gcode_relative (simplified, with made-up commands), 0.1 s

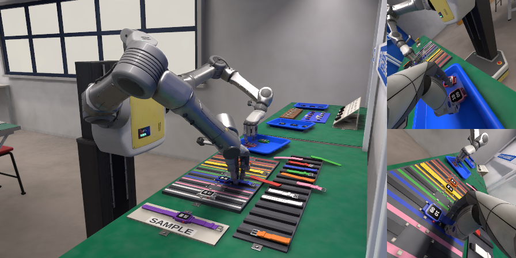R 514 -28 19, 11 1 -99, 1 100 1, 16, tips 16 35 134, 26 67 135, 7 67 135, -11 47 60. L 402 446 25, 0 0 -100, 21 98 0, 27, tips 14 -21 134, 16 -81 135, 7 -47 80, -11 -43 71. Base. Camera 850 -956 444, -47 85 -24, 88 48 -1

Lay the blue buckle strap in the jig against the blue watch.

T1 G91 G1 X-0.1 Y0.4 Z-0.5 A0.0 B0.0 C0.0 S15.3
T1 M100 (thumb) 0.0 -3.0 0.5
T1 M100 (index) 0.5 1.7 0.1
T1 M100 (middle) 0.0 1.6 0.1
T2 G91 G1 X0.0 Y0.0 Z0.0 A0.0 B0.0 C0.0 S26.4
